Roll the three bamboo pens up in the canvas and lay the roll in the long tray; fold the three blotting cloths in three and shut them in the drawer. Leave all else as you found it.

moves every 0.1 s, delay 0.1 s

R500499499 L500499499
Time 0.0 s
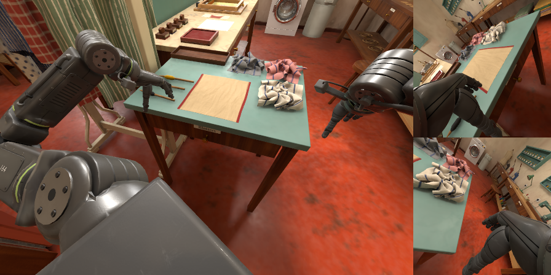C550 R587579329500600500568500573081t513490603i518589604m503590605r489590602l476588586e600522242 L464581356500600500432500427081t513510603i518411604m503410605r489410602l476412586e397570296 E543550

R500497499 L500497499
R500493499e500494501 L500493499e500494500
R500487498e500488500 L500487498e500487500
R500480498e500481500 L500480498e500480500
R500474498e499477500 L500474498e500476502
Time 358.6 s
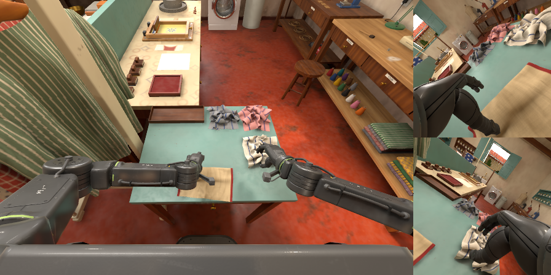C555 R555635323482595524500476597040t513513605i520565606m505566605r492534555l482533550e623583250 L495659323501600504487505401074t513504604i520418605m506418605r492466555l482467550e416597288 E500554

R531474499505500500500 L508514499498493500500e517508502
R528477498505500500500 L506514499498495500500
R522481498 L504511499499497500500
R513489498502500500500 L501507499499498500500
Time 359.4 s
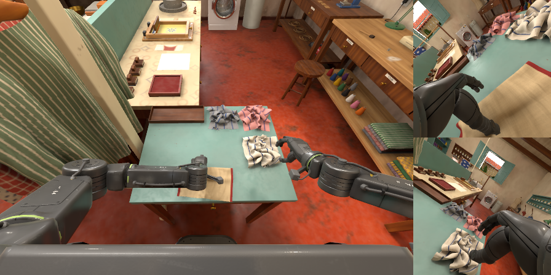C555 R568625323482594530500469595040t513513605i520565606m505566605r492534555l482533550e630562244 L498665324500600501497501400074t513504604i520418605m506418605r492466555l482467550e424602289 E500554

hold
hold
R498499499 L498500499
hold
hold
L498499499
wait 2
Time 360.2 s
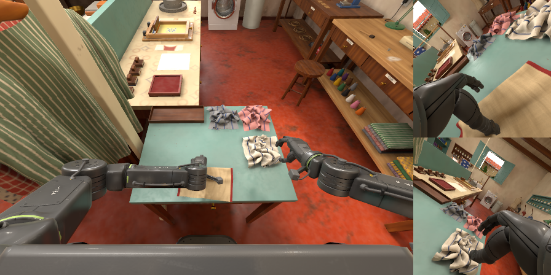C555 R568625323482594530500469595040t513513605i520565606m505566605r492534555l482533550e630563244 L498665323500600501497501400074t513504604i520418605m506418605r492466555l482467550e424602289 E500554

L499503500
L500506500
L500508499
L500508499
L499509499
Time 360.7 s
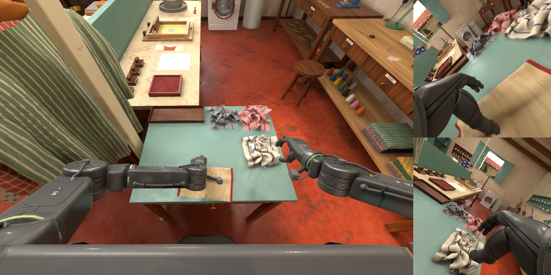C555 R568625323482594530500469595040t513513605i520565606m505566605r492534555l482533550e630563244 L498667324500600501497501400074t513504604i520418605m506418605r492466555l482467550e424602288 E500554

L499509499501500500500
L499509499
L499508499
hold
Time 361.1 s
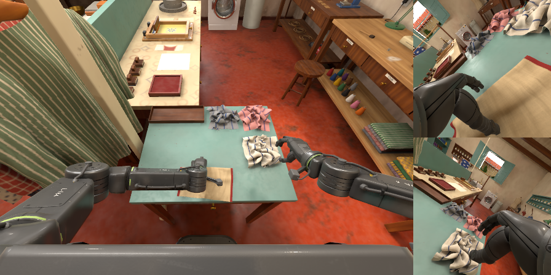C555 R568625323482594530500469595040t513513605i520565606m505566605r492534555l482533550e630563244 L498670324500600502497502400074t513504604i520418605m506418605r492466555l482467550e425604287 E500554

hold
L500500499
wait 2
Lt500497500i500502500m500503500
Lt500493501i500504500r500500499
Lt500496500i500503500r500500501
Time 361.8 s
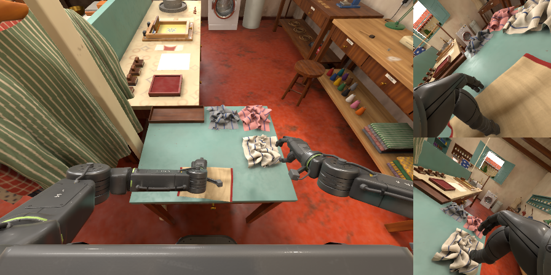C555 R568625323482594530500469595040t513513605i520565606m505566605r492534555l482533550e630563244 L498672324500600502497502400074t513504604i520418605m506418605r492466555l482467550e425604287 E500554

Lt500496500i500502500m500502500r500499500
Lt500495500i500503500m500503500r500500498l500500499
Lt500499500i500501500m500501500r500500499l500500501
Lt500494500i500504500m500503500l500500499
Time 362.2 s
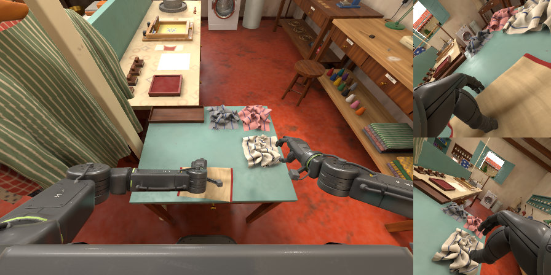C555 R568625323482594530500469595040t513513605i520565606m505566605r492534555l482533550e630563244 L498672324500600502497502400062t513497604i520423605m505422605r492466554l482467549e425604287 E500554

Lt500499500r500500501l500500501
Lt500497500
Lt500501500m500503500
Lt500499500i500503500
Lt500497500m500501500
Lt500494500i500504500m500502500r500500498l500500498
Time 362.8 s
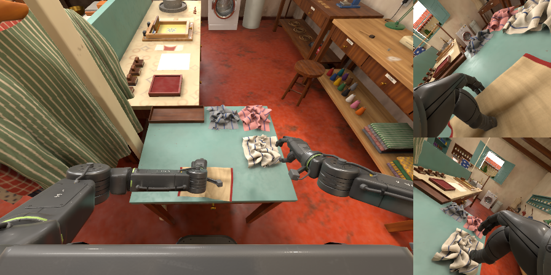C555 R568625323482594530500469595040t513513605i520565606m505566605r492534555l482533550e630563244 L498672324500600502497502400056t513495604i520426605m505426605r492466555l482467550e425604287 E500554

Lt500497500m500504500r500500501l501500500
Lt500496500i500503500m500503500r499500500
Lt500495500i500504500m500503500r500500498l500500499
Lm500503500l500500498
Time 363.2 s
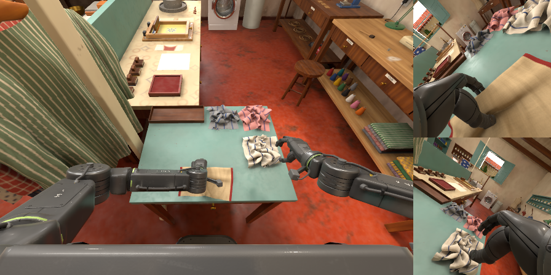C555 R568625323482594530500469595040t513513605i520565606m505566605r492534555l482533550e630563244 L498672324500600502497502400049t513491604i520430605m505429605r492466555l483467550e425604287 E500554

Lt500495500
Lr500500498l500500498
Li499504500
Lr500499498l500499498
hold
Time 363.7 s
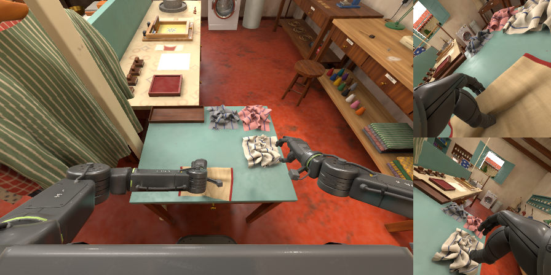C555 R568625323482594530500469595040t513513605i520565606m505566605r492534555l482533550e630563244 L498672324500600502497502400048t513491605i520431605m505430605r492466552l482467547e425604287 E500554

Lt500494500
hold
hold
hold
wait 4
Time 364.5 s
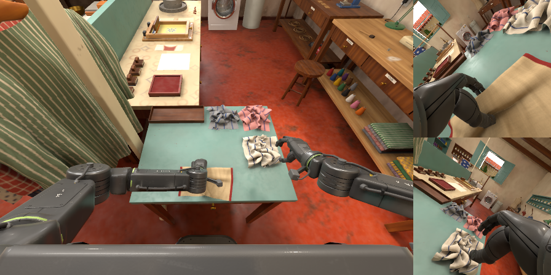C555 R568625323482594530500469595040t513513605i520565606m505566605r492534555l482533550e630563244 L498671324500600502497502400047t512490605i520431605m505430605r492465550l482466546e425604287 E500554

hold
hold
hold
hold
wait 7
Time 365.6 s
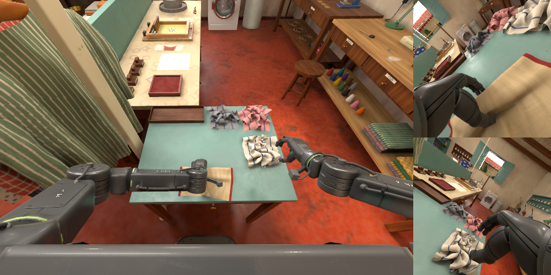C555 R568625323482594530500469595040t513513605i520565606m505566605r492534555l482533550e630563244 L498671324500600502497502400047t512490605i520431605m505430605r492465550l482466546e425604287 E500554

hold
hold
L499499499
L499497499
L499495500
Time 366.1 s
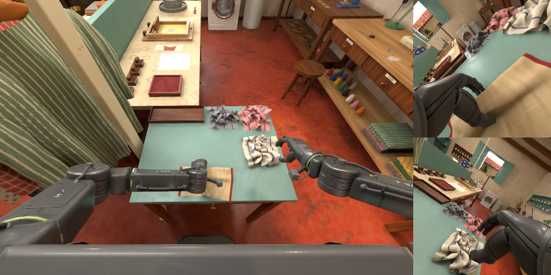C555 R568625323482594530500469595040t513513605i520565606m505566605r492534555l482533550e630563244 L498671324500600502497502400047t512490605i520431605m505430605r492465550l482466546e425604287 E500554

L499493500m500502500
L499493500501500500500
L498492500t500495499i500503500m500503500
L498492501i500503500
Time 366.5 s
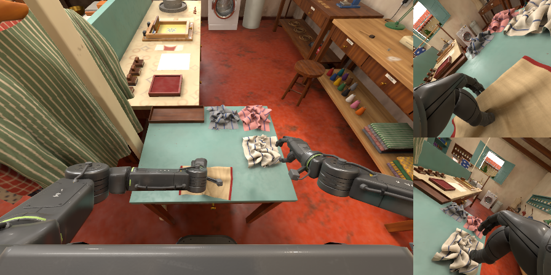C555 R568625323482594530500469595040t513513605i520565606m505566605r492534555l482533550e630563244 L498669324500600502497502400041t513487605i519434605m505432605r492465550l482466546e425604287 E500554

L498491501m500502500
L498491501i500502500m500502500r500500501l500500501
L498491501501500500500r500500502e498494505
L497491502t500506501i500496500m500498500r500501504l500501504
